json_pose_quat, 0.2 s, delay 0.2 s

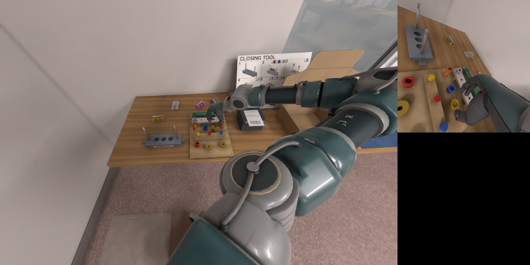R 305 -519 73, 0 1 -100, 98 -18 0, 40, tips 15 19 125, 24 74 126, 6 74 125, -10 40 66, -21 39 59. Base. Head -54 50. Camera 79 -93 569, 39 -50 -77, -80 -59 -2
{"arm": {"position": [0.305, -0.519, 0.073], "rotation": [0.004, -0.769, -0.639, -0.001], "gripper": 0.040, "thumb": [0.015, 0.019, 0.125], "index": [0.024, 0.074, 0.126], "middle": [0.006, 0.074, 0.125], "ring": [-0.010, 0.040, 0.066], "little": [-0.021, 0.039, 0.059]}, "base": [0.000, 0.000, 0.000], "head": [-0.936, 0.873]}

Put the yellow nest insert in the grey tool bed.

{"arm": {"position": [0.304, -0.520, 0.069], "rotation": [0.003, -0.767, -0.642, 0.001], "gripper": 0.028, "thumb": [0.016, 0.028, 0.123], "index": [0.023, 0.066, 0.124], "middle": [0.007, 0.068, 0.124], "ring": [-0.010, 0.040, 0.065], "little": [-0.021, 0.039, 0.058]}}
